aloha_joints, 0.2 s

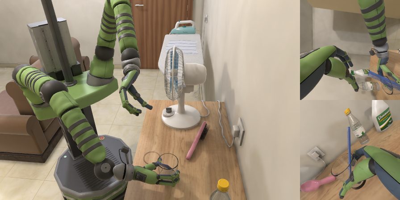R joints -12 79 -23 50 -79 -47 133, 866 62 944, -8 91 -41, 100 8 0, 84, tips 15 -9 144, 23 88 144, 6 90 144. L joints -27 28 -13 107 149 21 137, 759 41 1186, 82 7 -57, -26 93 -26, 55, tips 15 -6 146, 23 -76 144, 6 -76 144. Torso joints 522. Camera 1325 -322 1676, -68 47 -56, 60 80 -6
[-0.469, 0.493, -0.219, 1.860, 2.605, 0.360, 2.385, 0.47, 0.015, -0.006, 0.146, 0.023, -0.076, 0.144, 0.006, -0.076, 0.144, -0.204, 1.383, -0.401, 0.881, -1.382, -0.829, 2.313, 0.71, 0.015, -0.009, 0.144, 0.023, 0.088, 0.144, 0.006, 0.090, 0.144, 0.522]

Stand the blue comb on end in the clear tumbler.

[-0.471, 0.492, -0.219, 1.862, 2.606, 0.358, 2.385, 0.47, 0.015, -0.005, 0.146, 0.024, -0.076, 0.144, 0.006, -0.076, 0.143, -0.205, 1.383, -0.402, 0.881, -1.383, -0.828, 2.316, 0.59, 0.016, -0.007, 0.145, 0.023, 0.085, 0.144, 0.006, 0.089, 0.144, 0.522]
